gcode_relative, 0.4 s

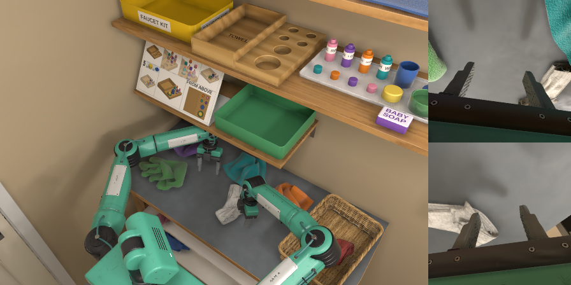R 548 -20 62, -13 11 -99, -68 -73 1, 61. L 660 261 68, -28 -12 -95, 35 -94 1, 76. Base. Camera -155 -465 1362, 54 45 -71, 61 -79 -4

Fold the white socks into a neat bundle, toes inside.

T1 G91 G1 X14.8 Y19.0 Z-13.3 A0.4 B-0.2 C-14.7 S51.7
